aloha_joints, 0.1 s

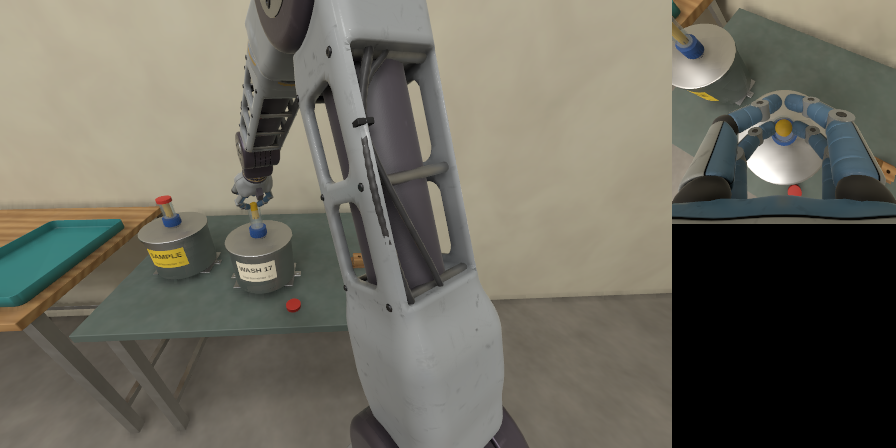R joints 11 20 108 2 9 88, 964 -127 297, 67 -12 -74, -18 -98 0, 2, tips 18 -9 145, 18 9 144, -18 16 147, -18 -17 147. Torso joints 358. Base. Head -42 31. Camera 297 130 613, 64 -57 -52, -67 -75 0
[0.191, 0.356, 1.877, 0.029, 0.165, 1.537, 0.02, 0.018, -0.009, 0.145, 0.018, 0.009, 0.144, -0.018, 0.016, 0.147, -0.018, -0.017, 0.147, 0.358, 0.000, 0.000, 0.000, -0.729, 0.542]

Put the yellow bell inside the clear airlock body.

[0.190, 0.356, 1.876, 0.029, 0.165, 1.538, 0.02, 0.018, -0.008, 0.144, 0.018, 0.008, 0.143, -0.018, 0.006, 0.143, -0.018, -0.007, 0.143, 0.358, 0.000, 0.000, 0.000, -0.727, 0.543]
